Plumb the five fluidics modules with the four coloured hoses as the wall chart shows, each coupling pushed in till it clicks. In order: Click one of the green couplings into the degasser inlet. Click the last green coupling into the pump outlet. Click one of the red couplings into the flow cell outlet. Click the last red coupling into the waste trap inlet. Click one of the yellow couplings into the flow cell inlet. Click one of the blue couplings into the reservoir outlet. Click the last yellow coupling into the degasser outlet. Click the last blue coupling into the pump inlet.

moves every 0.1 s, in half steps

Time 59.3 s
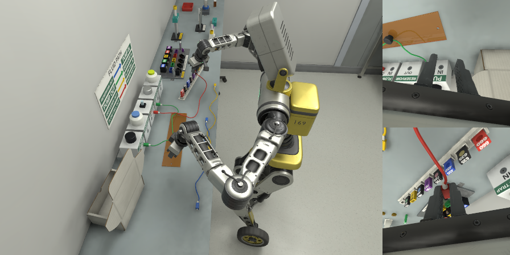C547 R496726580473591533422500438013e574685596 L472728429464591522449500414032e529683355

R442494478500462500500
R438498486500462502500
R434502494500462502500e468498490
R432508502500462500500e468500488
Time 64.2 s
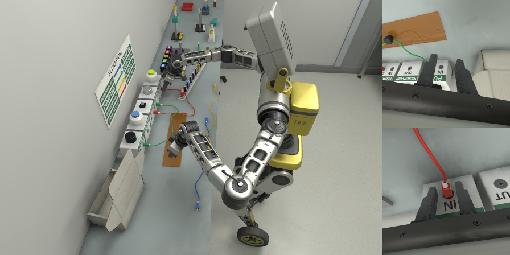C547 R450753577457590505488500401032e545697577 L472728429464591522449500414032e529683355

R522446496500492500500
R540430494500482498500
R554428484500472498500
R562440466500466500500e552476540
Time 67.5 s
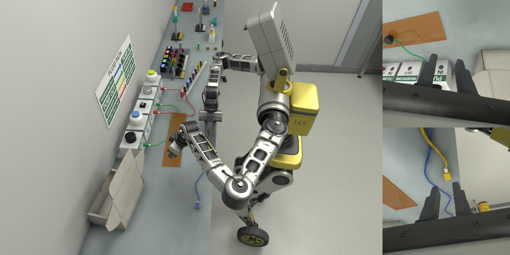C547 R515748471496591458599500489021e535699564 L472728429464591522449500414032e529683355

R500544482
R498558476502504500500
R498558476
R498548478
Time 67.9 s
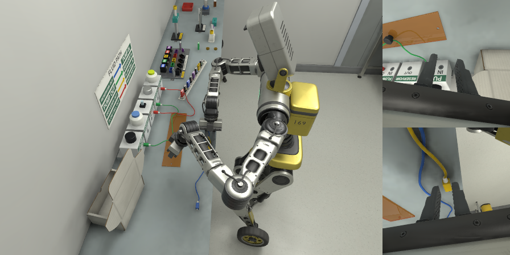C547 R515759466495591459599500487021e534705559 L472728429464591522449500414032e529683355

R498534484
R500520492
R500510496
hold
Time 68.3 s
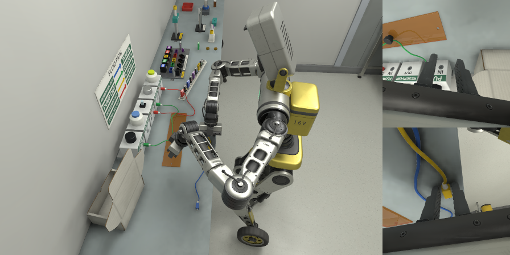C547 R515763464495591459599500487021e533708557 L472728429464591522449500414032e529683355

hold
R500500500500500500479
hold
hold
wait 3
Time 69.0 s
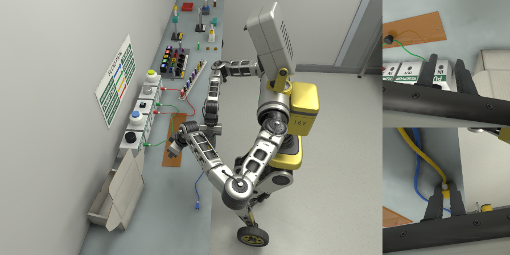C547 R515763464495591459599500487013e533708557 L472728429464591522449500414032e529683355

R500484500
R498466502500504500500
R488446508500514500500
R480432514500524500500e494458512
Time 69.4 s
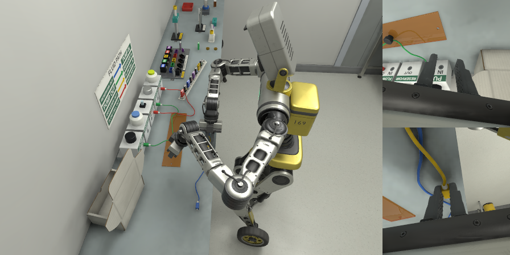C547 R514757465493591460598500483013e533705557 L472728429464591522449500414032e529683355

R474430518500532500500
R468438520500536500500
R462452524498538500500
R456462530498538500500
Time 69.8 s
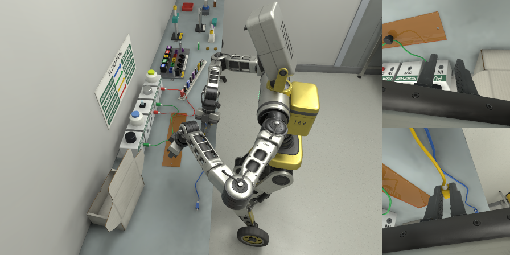C547 R507743469483591462591500458013e532698560 L472728429464591522449500414032e529683355

R450470534500538500500
R446474534500538500500
R446480534500536500500
R444484536500536502500
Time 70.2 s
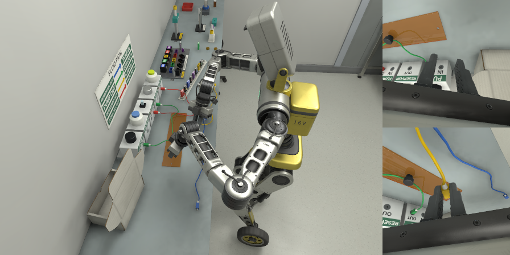C547 R496738476473591468576499435013e533694562 L472728429464591522449500414032e529683355

R442484538500538502500
R440486540500538500500
R440490540500536500500e496484496
R440492540500536500500
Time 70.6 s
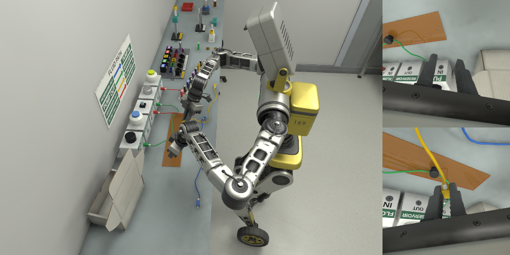C547 R483735484465591477554499416013e533692562 L472728429464591522449500414032e529683355

R440492538500538502500
R440492538500538502500
R440494540500536500500
R440496540500536500500
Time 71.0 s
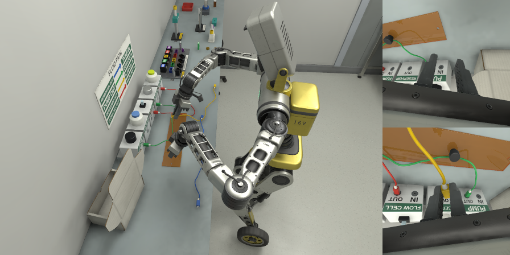C547 R470733493460591487529499404013e531691560 L472728429464591522449500414032e529683355

R440500538500538500500
R440502538502538502500
R442504538502536502500
R446508536500532502500e486496472
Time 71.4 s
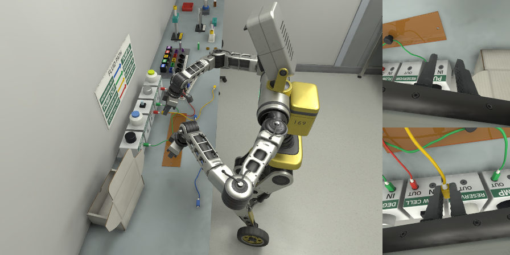C547 R458734500458591498505500400013e528690554 L472728429464591522449500414032e529683355

R458508526500524500500e490496476
R474506516500516500500e494498484
R490504508e498500494
hold
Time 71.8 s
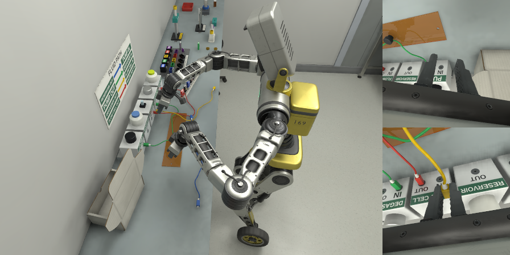C547 R451735505458591505489500401013e527690551 L472728429464591522449500414032e529682355

R500500500
hold
R500502500 Le500510500
R498512504
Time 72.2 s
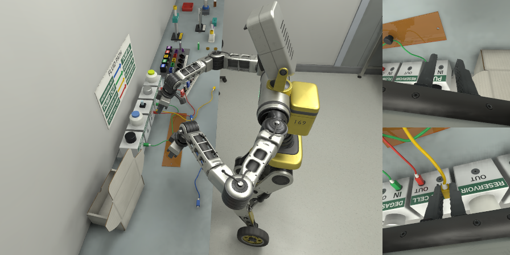C547 R450736505458590505489500401013e527690551 L472728429464591522449500414032e529683355

R498528508500502500500
R496550514
R494570518 L500500500
R492574520
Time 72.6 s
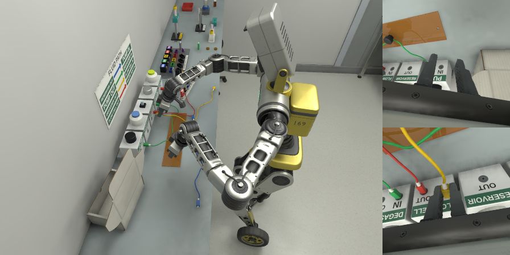C547 R449745507458591505488500401013e528696551 L472727429464591522449500414032e529683355

R488568518500500502500
R482544514
R478518508
R476502504
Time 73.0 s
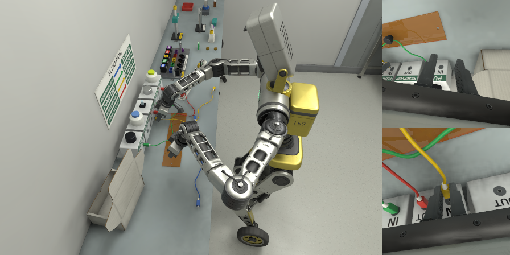C547 R446755511457590505488500401013e528701550 L472728429464591522449500414032e529683355

R476500502500500502500
R474500502500500504500
R470502504500500506500
R466502504500498508500
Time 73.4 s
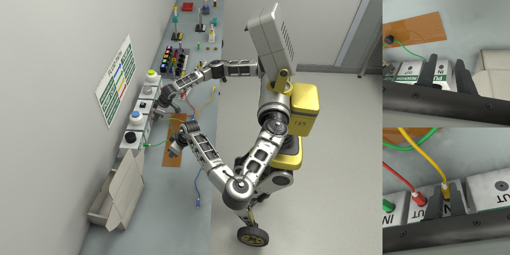C547 R443755511457590505487500401013e527701546 L473727429464590522448500414032e529683355

R460502506
R464502506502500508500
hold
hold
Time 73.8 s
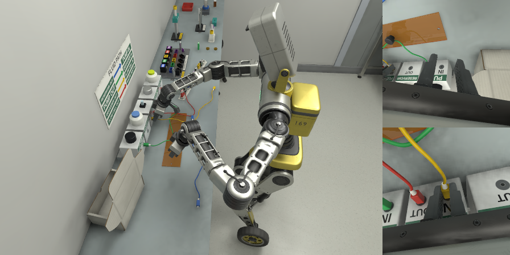C547 R441755511457590506488500401013e526701544 L473727429463590522448500414032e529683355

R470502504
R476502504500500506500
R486502502498500504500
R492500500498500502500e502496506
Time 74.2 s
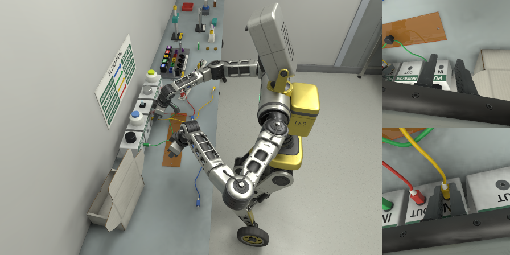C547 R441755511457590506488500401013e526701545 L473727429464591522449500414032e529683355

R498500500e498492506
R502500498498500500500
R504500498
R506500498
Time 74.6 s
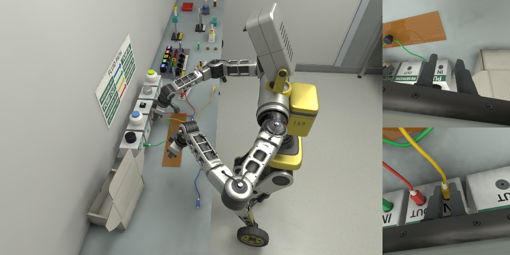C547 R441755511456590505488500401013e527700546 L472728429464591522449500414032e528683355

R506500498500500498500
hold
R506500498
R506500498500500498519
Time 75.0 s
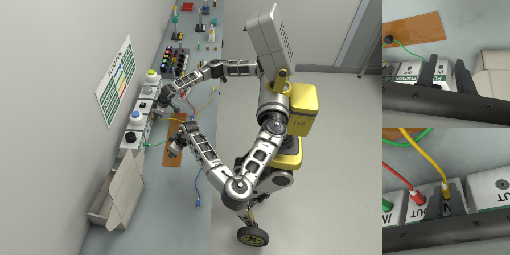C547 R441755511456590505488500401013e527700546 L472728429464591522449500414032e529683355

hold
hold
hold
R500498500
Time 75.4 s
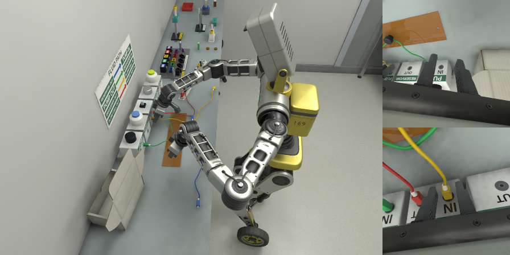C547 R442755511457590505488500401032e527700547 L472728429464591522449500414032e529683355

R502486500
R506470498500502500500
R520448496500510500500
R534432496500520500500
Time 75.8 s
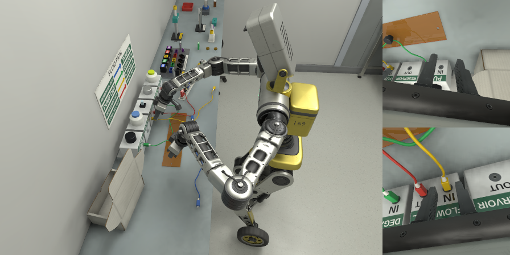C547 R444749510457590506485500401032e527697548 L472728429464591522449500414032e529683355

R548434500500528500500
R554446504500534500500
R558462516500536498500
R560474530500538498500e512482530
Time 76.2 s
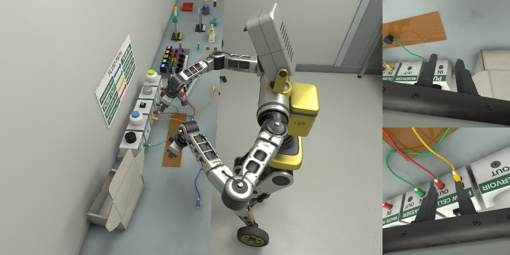C547 R457736513460590517459500409032e528692554 L472728429464591522449500414032e529683355

R562488544500538498500
R562496552500536500500
R562502556500536500500
R562502556500538498500 L500500502500502500500
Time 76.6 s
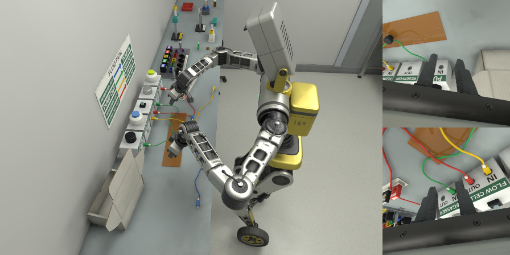C547 R470735524466590527436499423032e533691564 L472728429464591522448500414032e529683355

R562504558500538498500 L504502514500506500500
R562504558500536498500e530500540 L510504532500512500500
R562502558500536498500e532498540 L516508560500522500500
R562500558500536500500e536490542 L522510584500530500500
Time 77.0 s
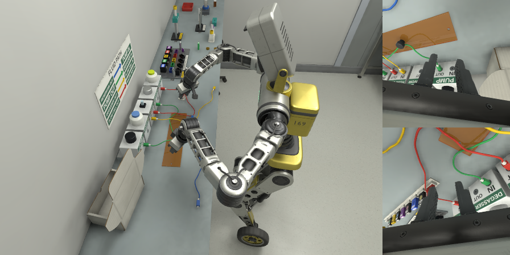C547 R484736536475590535418500443032e540692573 L475729438467591526438500421032e525683357

R562502558500538500500e540476544 L526512598500534500500
R562502558500538498500e538466538 L528512602500536500500
R560500556500536498500 L528514602500538500500
R560502558500536500500 L528514602500538500500
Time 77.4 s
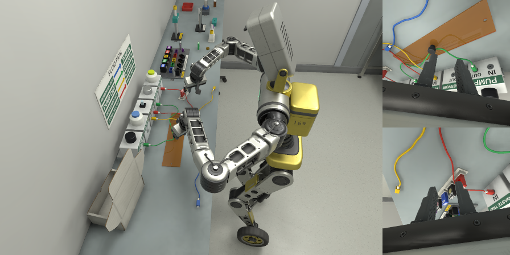C547 R497736549486590541405499468032e549687582 L480732460475591534419500441032e512683370

R562504558498536500500 L528514602500538500500
R562502558498536498500 L528512602502536500500
R560506556500538498500 L528514602502536500500
R560512554500538500500 L526516600500536500500e464504586
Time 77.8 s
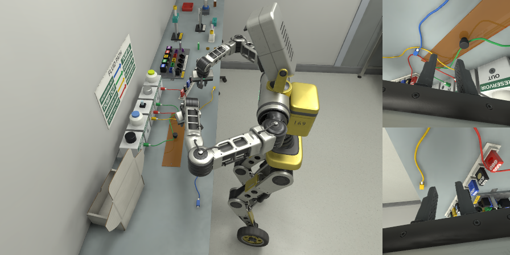C547 R510737562498591542400499496032e560689589 L486735483486591540406500465032e501685386

R558520554500536500500 L526522598500538500500e470506588
R556524554500536498500e550462522 L526530596502538500500e476514586
R552532550500536498500 L524538592502536500500
R546530544500534500500 L522540582500534500500
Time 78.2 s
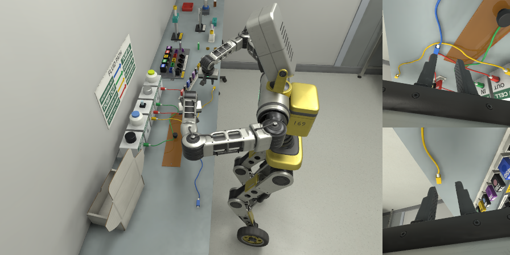C547 R521743573509591541403500522032e571685595 L491742503497591542400501492032e496688406

R536530532500524500500 L518534560500526500500
R522520520500514500500 L510524538502516502500
R510508508500506500500 L504512516
L500504504500502500500
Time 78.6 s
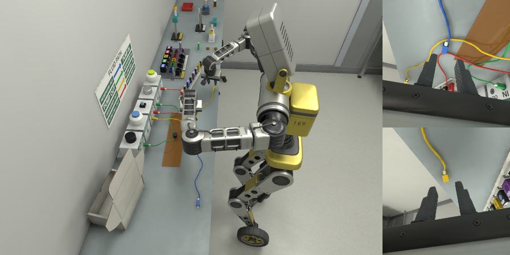C547 R525746577513591540405500531032e576687596 L493746510501591542400500503032e495692415

hold
hold
R500500500 L500510508500498500488
L502522518
